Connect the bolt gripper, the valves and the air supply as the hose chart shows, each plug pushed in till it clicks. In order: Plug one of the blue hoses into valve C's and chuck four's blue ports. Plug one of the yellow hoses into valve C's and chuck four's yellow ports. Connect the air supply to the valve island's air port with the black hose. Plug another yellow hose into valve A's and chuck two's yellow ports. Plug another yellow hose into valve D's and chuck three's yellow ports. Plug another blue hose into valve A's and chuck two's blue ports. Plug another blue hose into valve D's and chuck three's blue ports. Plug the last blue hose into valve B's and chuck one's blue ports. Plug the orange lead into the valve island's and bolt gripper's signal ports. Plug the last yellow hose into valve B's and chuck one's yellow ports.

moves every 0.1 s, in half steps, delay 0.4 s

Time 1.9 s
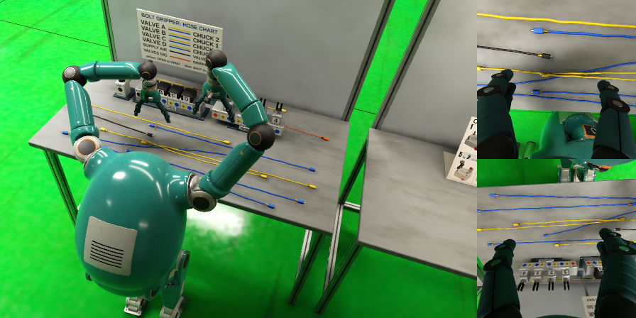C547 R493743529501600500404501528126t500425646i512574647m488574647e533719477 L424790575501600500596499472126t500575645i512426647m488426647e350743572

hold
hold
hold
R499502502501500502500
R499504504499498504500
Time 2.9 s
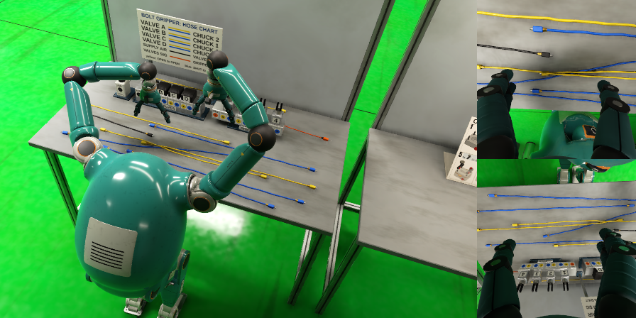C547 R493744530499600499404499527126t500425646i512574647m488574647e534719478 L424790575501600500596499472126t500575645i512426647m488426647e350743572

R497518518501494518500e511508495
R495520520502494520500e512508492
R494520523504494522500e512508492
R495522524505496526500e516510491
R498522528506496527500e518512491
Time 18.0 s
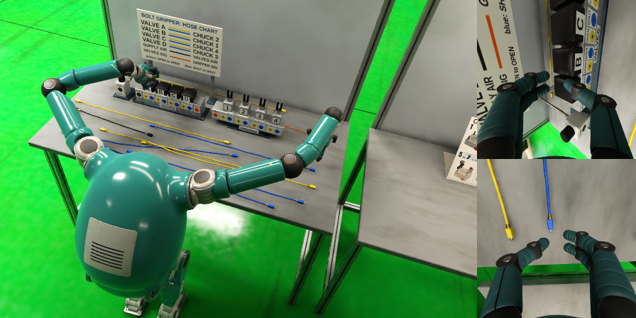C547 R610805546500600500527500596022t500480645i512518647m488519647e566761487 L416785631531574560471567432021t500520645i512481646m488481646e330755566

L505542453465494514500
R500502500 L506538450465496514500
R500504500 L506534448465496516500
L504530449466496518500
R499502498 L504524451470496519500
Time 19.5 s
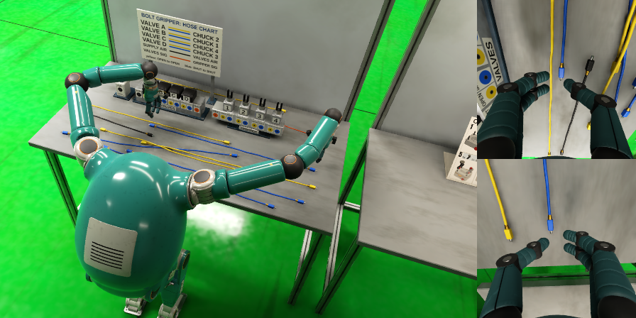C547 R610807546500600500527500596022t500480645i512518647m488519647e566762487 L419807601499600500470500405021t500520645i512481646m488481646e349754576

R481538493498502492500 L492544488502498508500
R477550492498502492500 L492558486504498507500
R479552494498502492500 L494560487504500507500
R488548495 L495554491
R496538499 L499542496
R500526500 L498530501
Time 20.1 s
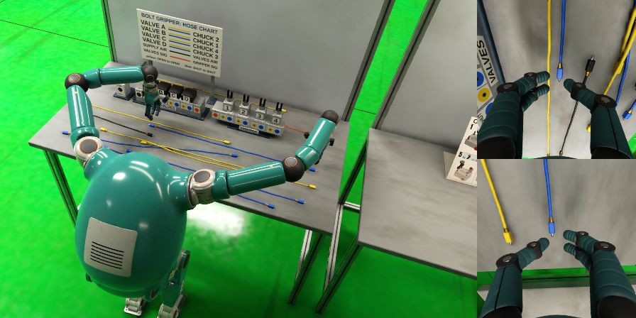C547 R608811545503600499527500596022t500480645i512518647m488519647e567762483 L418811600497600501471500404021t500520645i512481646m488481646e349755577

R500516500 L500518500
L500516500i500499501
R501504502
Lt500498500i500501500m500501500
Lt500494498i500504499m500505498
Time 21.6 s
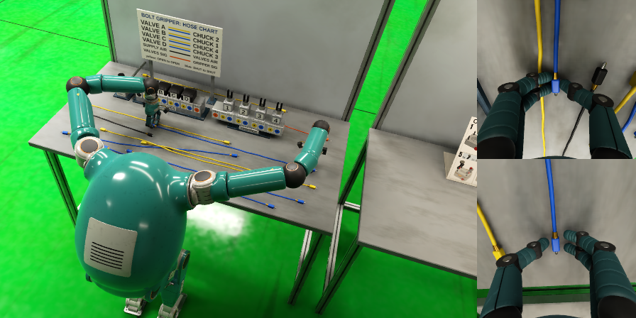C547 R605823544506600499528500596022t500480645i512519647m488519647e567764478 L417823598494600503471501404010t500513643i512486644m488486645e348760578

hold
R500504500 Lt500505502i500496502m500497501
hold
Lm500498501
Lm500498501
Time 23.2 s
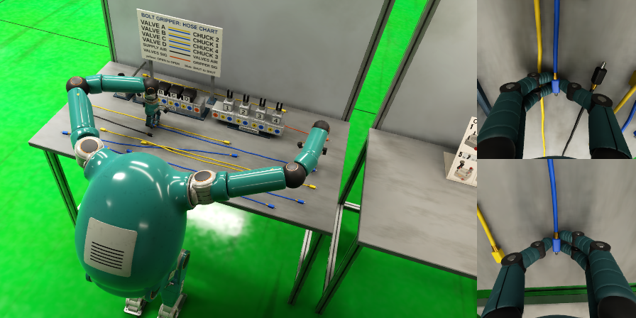C547 R605823545506600499528499596010t500486646i512512646m488512647e567764478 L417823598494600503471501404007t500511643i512487644m488487645e348760578

Rt500521490i500486494m500483493
Ri500486493
R500494500500498500500 L498502499499502502500e504492499
R500478500500494500500 L498492499499506502500
R500458500500484500500 L498478501498516501500m500513494
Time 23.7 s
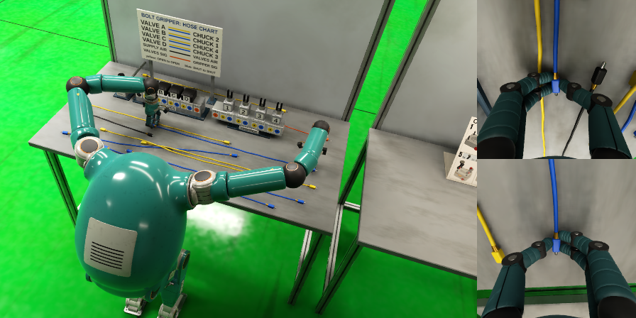C547 R605823545506600499528500596006t500487645i512510646m488511647e567764478 L417823598494600503471501404007t500511643i512487644m488488645e348760578

R498444501500474500500 L500462500498526501500t500487495i500512496m500511496
R495434504500468500500e495482506 L500454500500534500500t500491497i500509497m500509497
R493428504500464500500 L502452501500536500500m500508497
R490426507500464500500 L503450503500536500500t500490496
R484428511500464500500 L503450503499536502500t500489495i500510496m500509497
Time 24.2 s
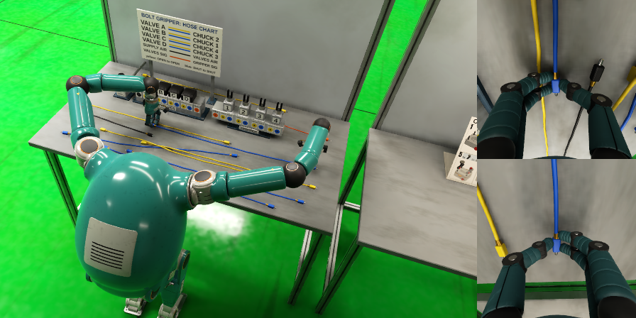C547 R605819545506600499522500597006t500488645i512510646m488511647e567764478 L417821598494600502465500406007t500511643i512487645m488488645e348758578

R478430517500464500500 L505448503500536500500
R469434522500464500500 L507450504500536500500
R460442526500464500500 L510452507500536500500
R451452533499466498500 L515454510498536501500e520478498
R446466537498466499500 L522458512498536501500e525482501
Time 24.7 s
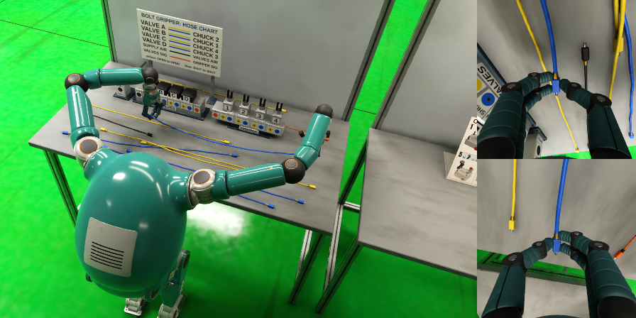C547 R602797547507600502487499599006t500488645i512510646m488511647e566759482 L418807599494600504435499424008t500512644i512487645m488488646e349754576

R441478540498464501500 L528464517500536500500
R438490543501464502500 L535478521500536500500
R436500544500464500500 L540494524500536500500
R440512543500466500500e494492521 L541510526500536500500
R441522542500466500500e495496518 L536522525500536500500
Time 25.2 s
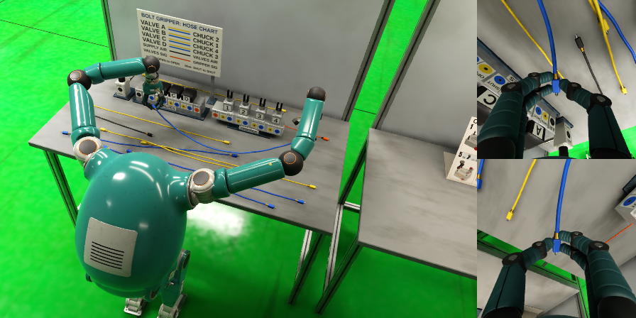C547 R591785554507600503459500591006t500488645i512510646m488511647e564756487 L421795601496600504415499447008t500512644i512487645m488488646e353750576

R445530541501464502500 L531532522502536499500
R449540540501464502500 L526538519502536499500
R457550538500466500500 L522544517500536500500
R464558533500466500500 L517544516500536500500
R475562528500464500500 L512544513500536500500
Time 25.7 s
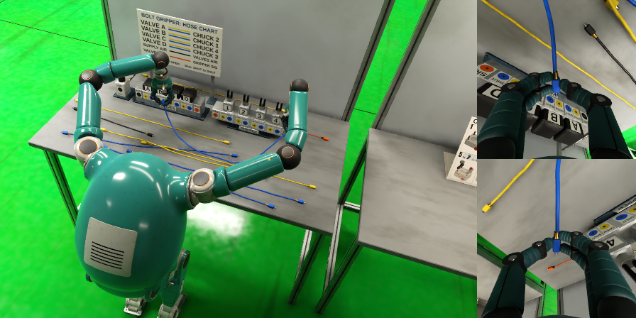C547 R575786565506600504432501573006t500488645i512510646m488511647e563755493 L431795607497600504402498479008t500512644i512487645m488488646e364752580

R484560523502464499500 L509542510500536500500
R490552517502468501500 L506536507500534500500e499512502
R496542509501472502500 L504528505499528498500e499510502
R499530504500478500500e501502502 L501518504499520498500
R501518504500488500500e500500500 L501512502500512500500
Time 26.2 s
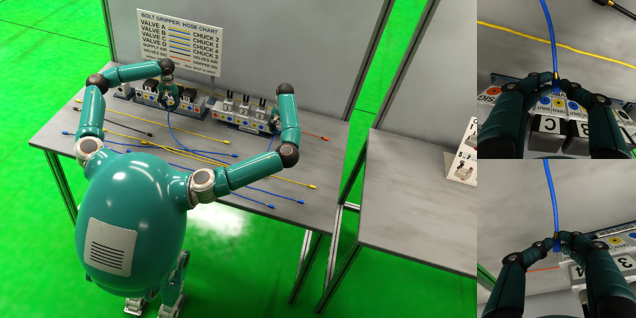C547 R563802575504600506410501543006t500488645i512510646m488511647e563760498 L437807612499600505401498516008t500512644i512487645m488488646e368760583

R501506502500494500500 L500506500500506500500
R502504499500498500500 L500504500
R500500500
hold
hold
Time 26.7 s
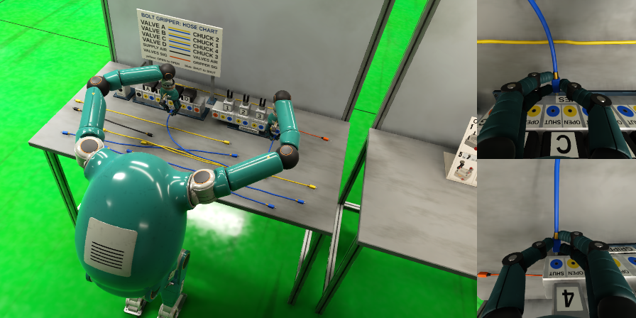C547 R562810577502600507403500525006t500488645i512510646m488511647e563762499 L437813613501600505406499534008t500512644i512487645m488488646e368761583

hold
hold
Li500511496m500508497
R499500498
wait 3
R505502511500496500500 L510492512498502501500
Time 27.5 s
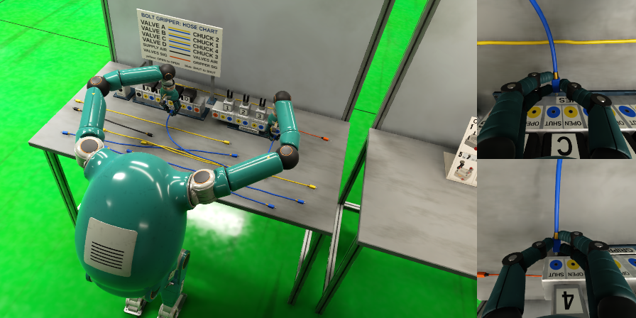C547 R562810577502600507403500524006t500488645i512510646m488511647e563762498 L437813613501600504406499535008t500512644i512487645m488488646e368761583

R511504522500492500500 L517486524498504501500
R512504528 L519486530
R508502527 L515492529500502500500
R506500519500498500500 L509496522
R504498513 L504500515
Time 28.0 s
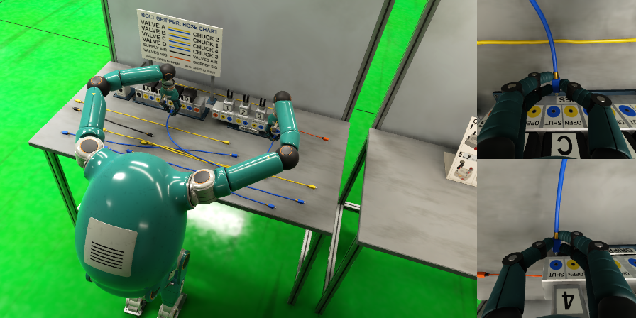C547 R563811578502600507402500522006t500488645i512510646m488511647e562763501 L439812615500600504407499536007t500512644i512487646m488488646e371761584

R503500512502500499500 L503500512
R504500513503500497500 L504500513502500499500
R504500515 L503500516504500499500t500487494i500513495m500509497
R505502517504500499500 L503502518t500485493i500515494m500511496
R506502519 L504502522504500499500t500483492i500516493m500512495
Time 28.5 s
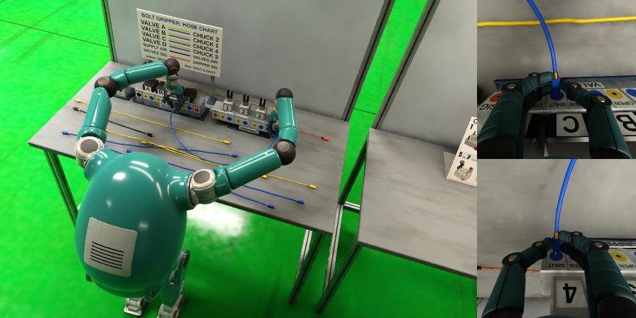C547 R565811583501600506402500520006t500488645i512510646m488511647e560763505 L441811620500600503407499537007t500512644i512487646m488488646e375762584

R506502521504500499500 L505502524
L504504522504498499500i500514495m500514494
hold
R502502508500500500500 L503502516
R501500502498500501500 L499502511500498500500
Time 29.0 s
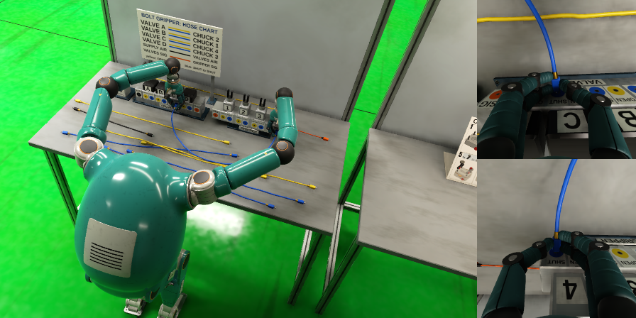C547 R565811585502600508402501520006t500488645i512511646m488512647e560764507 L442811622500600504408499538007t500512644i512487646m488488646e377762584

R499500498496500501500 L498502507498500501500
R499500496 L497500503498500501500
R499500496498500501500
L499500504500498500500
hold
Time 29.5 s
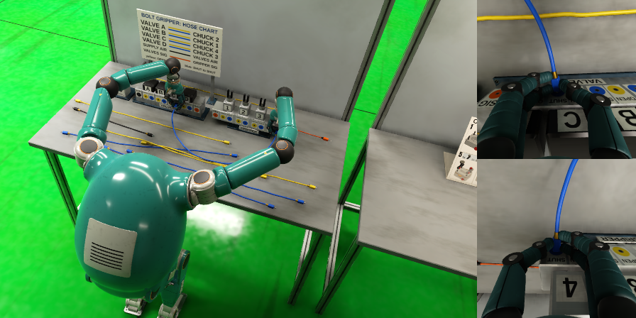C547 R565811586502600508402501520006t500488645i512511646m488512647e560764508 L442811622500600504407499538007t500511644i512486646m488488646e377762584

R499500496
hold
hold
L497500497
L494500487
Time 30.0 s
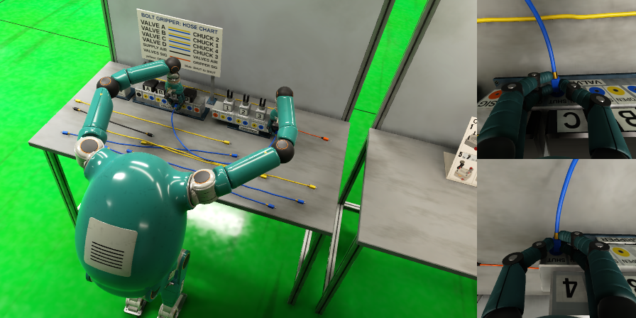C547 R565811586502600507402501519006t500488645i512510646m488512647e560764508 L442811622500600502407499538007t500511644i512487646m488488646e377762584

L492500479502498499500t500486493i500513495m500512494
L491500476t500488495i500512496m500511496
L492502479501498498500t500489495i500511496m500510496
L494502485
L497500490t500488495e493492498
hold
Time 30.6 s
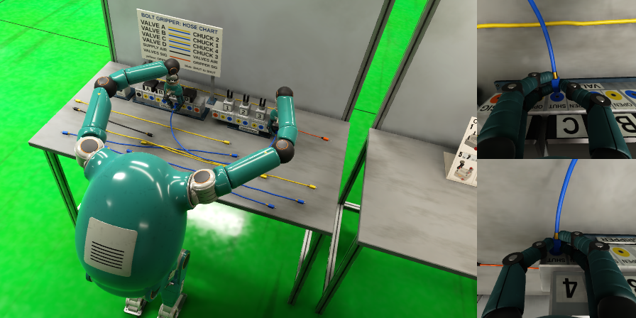C547 R565811586502600507402501519006t500488645i512510646m488511647e560764508 L441811618500600503407499537007t500511644i512487646m488488646e374762584

hold
hold
hold
hold
hold
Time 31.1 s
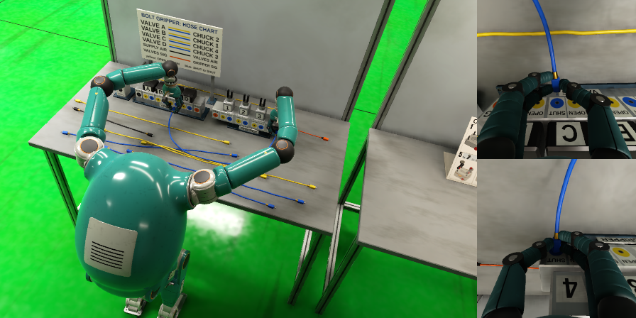C547 R565811586502600507402501520006t500488645i512510646m488511647e560764508 L440811616501600504407500536007t500512644i512487646m488488646e371761584

hold
L499498498
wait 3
L502498506500506500500
L502498514502512499500
L503500516502510499500
L504500513500506500500
L506498513
L505498511
L503498512502500499500
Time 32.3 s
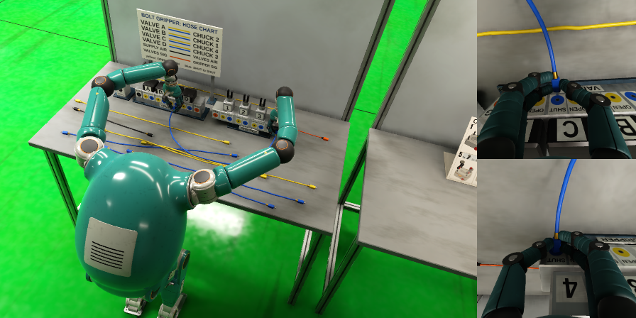C547 R565811586502600507402501519006t500488645i512510646m488511647e560764507 L440811618501600504409500541007t500512644i512487646m488488646e372761584

L501500512504500499500
L503500516t500486493i500513495m500512495
L503500518504500499500t500484492i500515494m500513494
L504500520t500482491i500516493m500515493
L504500522506498498500i500517493
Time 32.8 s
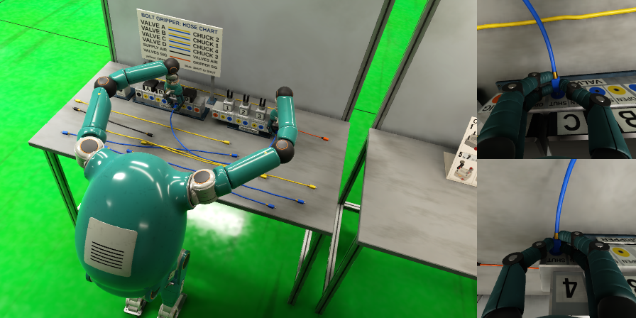C547 R565811586502600507402501519006t500488645i512510646m488511647e560764508 L441811621501600504410500543007t500512644i512487646m488488646e375762584

L503502518510498497500
L504502513512498497500
L504502515503494497500
L506500515496490499500
L505498517494496502500
